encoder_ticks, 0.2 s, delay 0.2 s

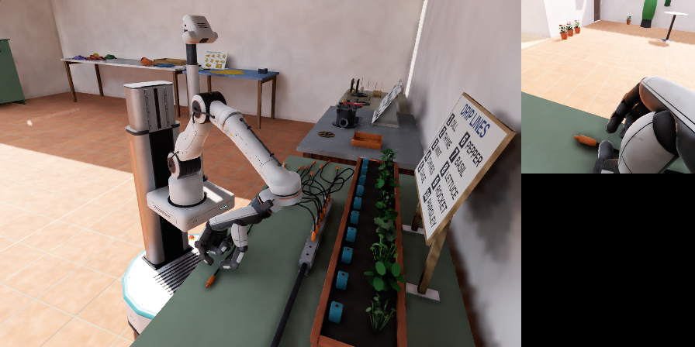R joints 7 32 84 -79 111 133, 590 -274 823, 16 -49 -86, -91 -40 6, 5, tips 24 48 155, 25 86 157, 9 61 105, -14 57 94, -30 55 84. Torso joints 306. Base. Camera 1108 -687 1420, -60 68 -43, 74 67 3
2133,2412,3006,1152,3307,3560,5,24,48,155,25,86,157,9,61,105,-14,57,94,-30,55,84,306,0,0,2048

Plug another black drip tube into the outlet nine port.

2139,2419,2999,1152,3297,3556,5,24,48,155,25,85,157,8,61,105,-14,57,94,-31,55,85,306,0,0,2048
